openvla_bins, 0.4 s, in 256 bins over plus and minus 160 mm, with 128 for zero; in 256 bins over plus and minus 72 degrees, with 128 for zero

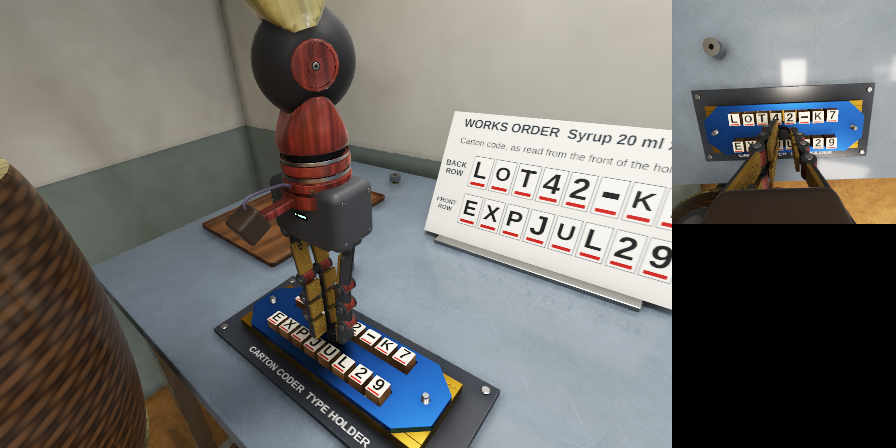R -2 112 426, 8 87 49, 73 28 -62, 18. Base. Camera 370, -9 -87 -49

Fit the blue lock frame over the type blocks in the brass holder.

128 127 128 128 128 128 81 128 128 128
